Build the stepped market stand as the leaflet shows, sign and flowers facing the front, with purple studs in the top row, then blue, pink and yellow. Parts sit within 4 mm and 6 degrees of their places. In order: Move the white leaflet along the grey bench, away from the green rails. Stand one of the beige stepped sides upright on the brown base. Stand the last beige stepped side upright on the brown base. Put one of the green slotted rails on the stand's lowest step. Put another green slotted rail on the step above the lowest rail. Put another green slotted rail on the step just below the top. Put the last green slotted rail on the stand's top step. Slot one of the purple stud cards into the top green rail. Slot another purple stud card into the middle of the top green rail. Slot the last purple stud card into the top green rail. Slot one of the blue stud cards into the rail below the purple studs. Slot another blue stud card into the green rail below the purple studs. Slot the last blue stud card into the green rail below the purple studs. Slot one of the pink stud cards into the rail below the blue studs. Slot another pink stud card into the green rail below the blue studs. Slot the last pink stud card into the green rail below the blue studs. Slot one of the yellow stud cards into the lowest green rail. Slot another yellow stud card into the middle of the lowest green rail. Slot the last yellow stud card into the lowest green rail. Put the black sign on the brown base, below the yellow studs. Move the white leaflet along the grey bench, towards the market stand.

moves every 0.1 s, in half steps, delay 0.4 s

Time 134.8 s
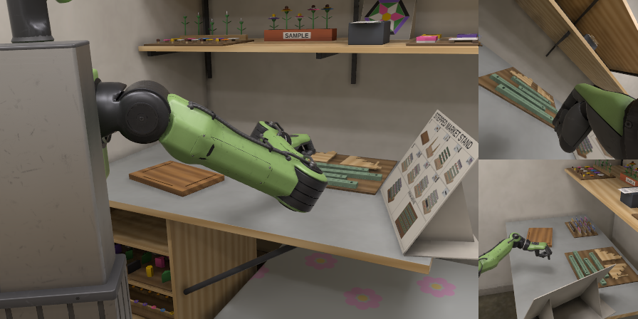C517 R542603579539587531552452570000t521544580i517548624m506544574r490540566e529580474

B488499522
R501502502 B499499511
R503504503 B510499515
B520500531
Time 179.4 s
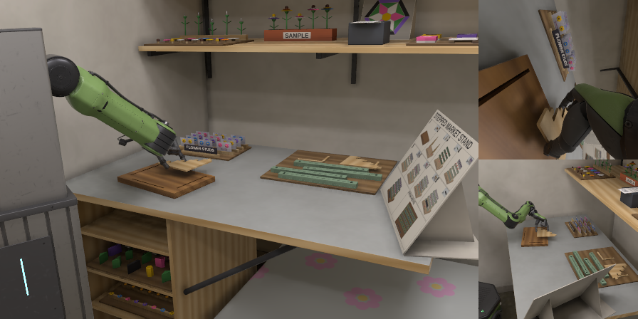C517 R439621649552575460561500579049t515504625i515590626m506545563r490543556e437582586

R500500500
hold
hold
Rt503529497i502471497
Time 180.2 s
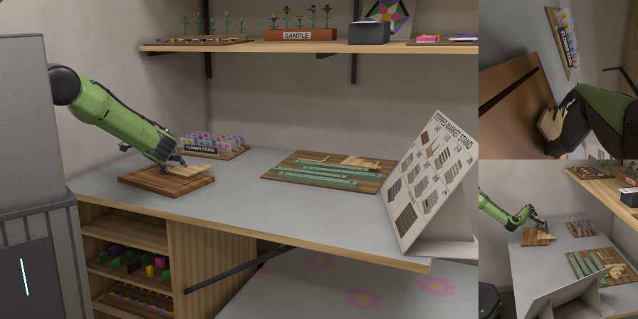C517 R439627649552575460561500579049t514504624i515590626m506545563r490543556e437588586

Rt500497500i500503500
Rt500493500i500507500m500499503r500499503
Ri500505500m500499507r500499505
Rm500499509r500499505
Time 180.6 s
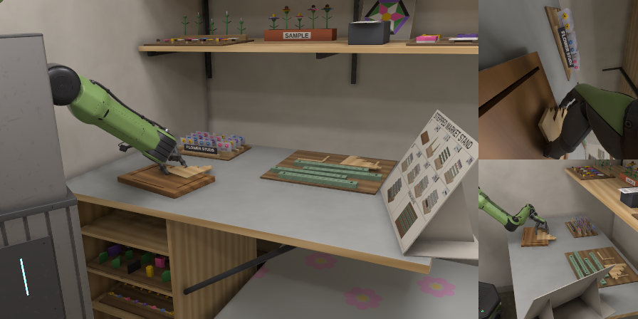C517 R439627649552575460561500579052t515501624i515593625m506545563r490543556e437588586

Rr500499506
Rm500500505r500499505
Rr500499504
hold
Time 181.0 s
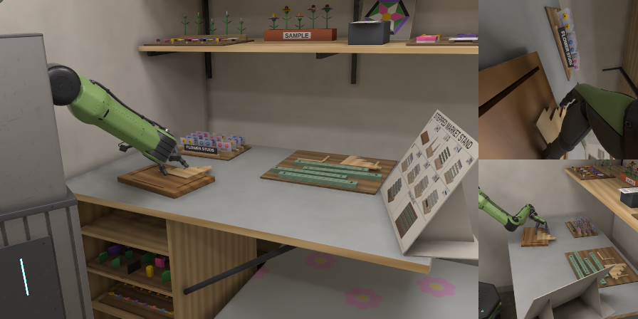C517 R439627649552575460561500579062t515495624i515599625m506543567r490542559e437588586

Rr500499501
hold
hold
R500494500
R500482500e502482500
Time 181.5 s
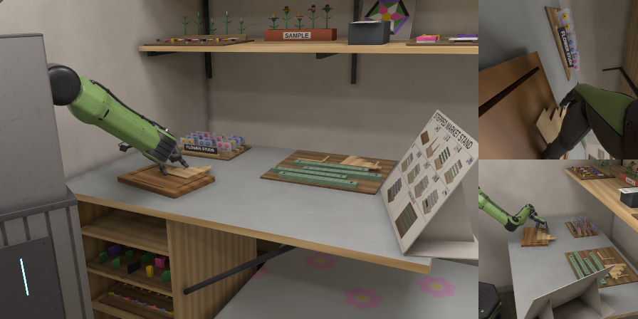C517 R439627649552575460561500579062t515494624i515599625m506543574r490540566e437588586

R500468500e502468498
R500468498e502466498
R500480498e502480498
R500494500
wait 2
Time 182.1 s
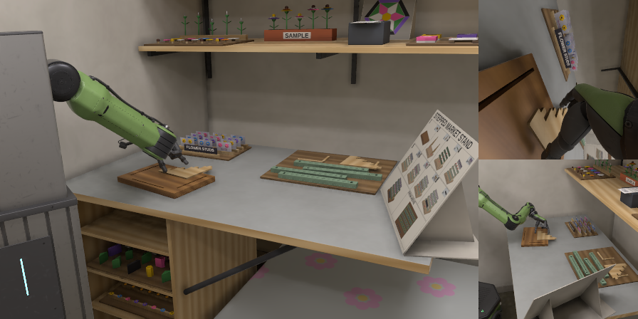C517 R439623650552575460561500579062t515494624i515599625m506543574r490540566e437584586

hold
hold
R500492500
R500484500e502486500
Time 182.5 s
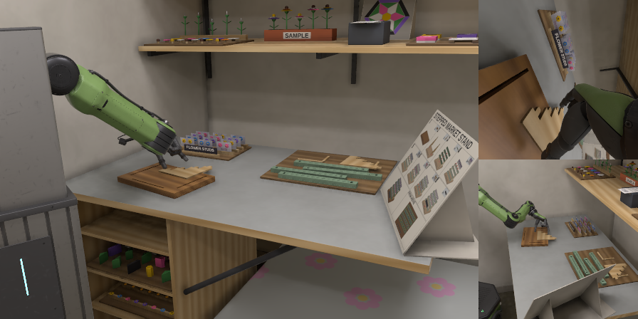C517 R439621649552575460561500579062t515494624i515599625m506543574r490540566e437581586

R500482500e502482498
hold
hold
hold
hold
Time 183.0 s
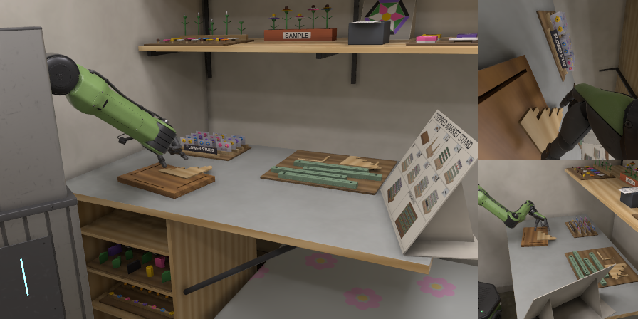C517 R439619650552575460561500579062t515494624i515599625m506543574r490540566e437580586

hold
R509488513506490498500t500505500i500495500
R520480531514482493500t500512500i500488500
R536482552518474493500t500512500
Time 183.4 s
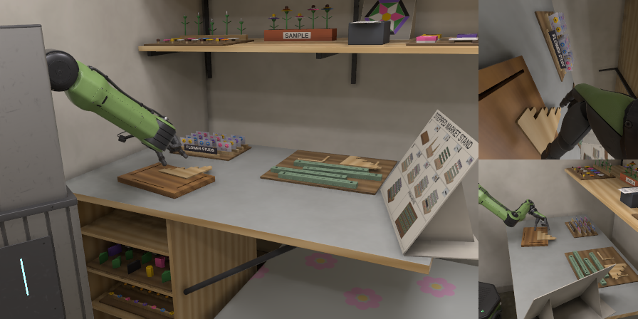C517 R439618649552575460561500579062t515494624i515599625m506543574r490540566e437579586

R547488571520468493500t500511500i500490500
R554490582522462494500t500511500i500490500
R556490588522456494500t500504500i500496500
R552490585520454497500t501512499i501488499m500500498r500500498
